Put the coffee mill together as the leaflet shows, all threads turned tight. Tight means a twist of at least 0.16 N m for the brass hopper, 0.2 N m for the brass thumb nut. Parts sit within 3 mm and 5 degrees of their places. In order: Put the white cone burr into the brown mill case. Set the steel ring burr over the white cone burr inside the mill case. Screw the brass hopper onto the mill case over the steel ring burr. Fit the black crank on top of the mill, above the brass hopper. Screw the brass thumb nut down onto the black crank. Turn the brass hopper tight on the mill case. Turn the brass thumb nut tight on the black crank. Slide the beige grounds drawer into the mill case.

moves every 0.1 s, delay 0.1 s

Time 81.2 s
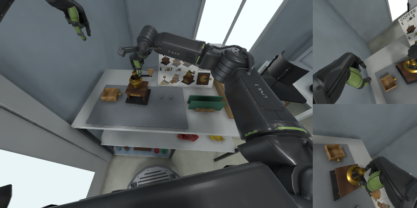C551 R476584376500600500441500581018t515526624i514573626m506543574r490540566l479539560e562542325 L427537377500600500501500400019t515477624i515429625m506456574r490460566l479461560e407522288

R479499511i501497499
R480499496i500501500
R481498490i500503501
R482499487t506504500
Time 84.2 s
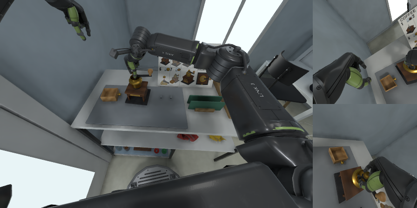C551 R470583371500600500441500580017t515526624i516572626m506544574r490540566l479539560e559542325 L427537377500600500501500400019t515477624i515429625m506456574r490460566l479461560e407522288

R524500513i499494499
R507501520i499490498
R487500525i500487498
R478499512i500497500
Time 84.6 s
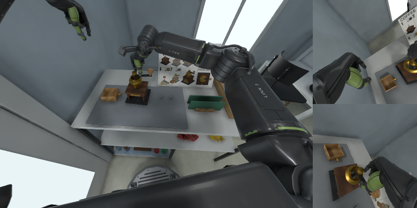C551 R475584377500600500441500581016t515526624i515569625m506544574r490540566l479539560e560542325 L427537377500600500501500400019t515477624i515429625m506456574r490460566l479461560e407522288

R480499496i500501501
R480499489i499503501
R480499486t507505500i500502500
R495498478500500501500t511509500
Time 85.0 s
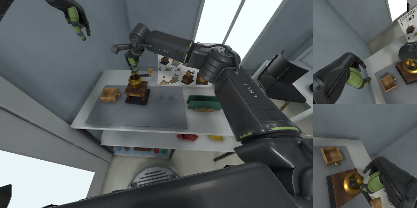C551 R467584380501600500442500581022t506518624i515567626m506544574r490540566l479539560e550542325 L427537377500600500501500400019t515477624i515429625m506456574r490460566l479461560e406522288

R513499474t511513499
R523499486t503505499
R521499501t499500500
R522499509t497498500
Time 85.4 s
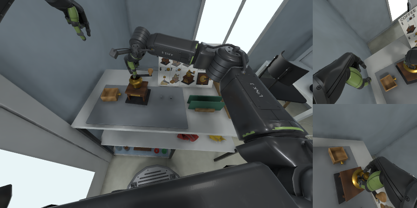C551 R470584372500600500441500581014t518528624i516570626m506544574r490540566l479539560e558541325 L427537377500600500501500400019t515477624i515429625m506456574r490460566l479461560e407522288

R523500513i499495499
R507501520i499492499
R487500524i499488498
R478499512i499496499
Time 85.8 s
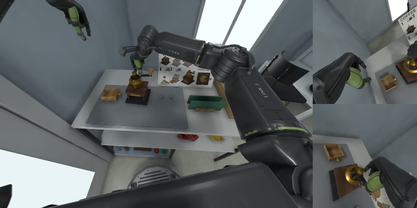C551 R475584377500600500441500581016t515526624i515570626m506544574r490540566l479539560e560542325 L427537377500600500501500400019t515477624i515429625m506456574r490460566l479461560e407522288

R480499496i500501500
R481498489
R480498486t508505501
R495498478t512508500
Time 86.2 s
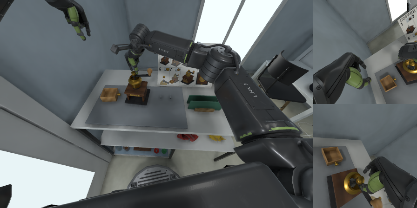C551 R467584379500600500442501581022t506519624i515568625m507544574r490540566l479539560e550542325 L427537377500600500501500400019t515477624i515429625m506456574r490460566l479461560e406522288

R513499474t512513499
R523500486t504506499
R521499502t499500500
R522499509t497498501
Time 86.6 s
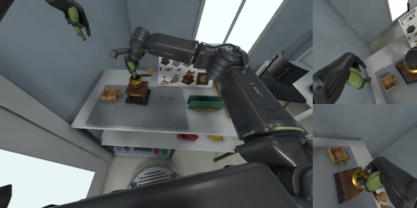C551 R470584372500600500441500581014t518528624i516570626m506544574r490540566l479539560e558541325 L427537377500600500501500400019t515477624i515429625m506456574r490460566l479461560e407522288

R524500513t497498500i498495499
R507501520
R487500524i499488499
R478499511i500497500
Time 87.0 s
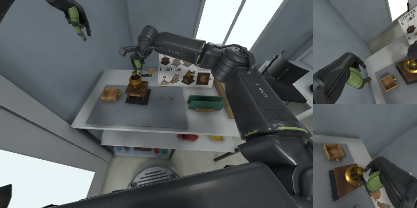C551 R475584378500600500441500581016t515526624i515570625m506544574r490540566l479539560e560542325 L427537377500600499501499400019t515477624i515429625m506456574r490460566l479461560e407522288

R480499496i501500500
R480498489i500502500
R480499486t508504500
R495499478t513508500
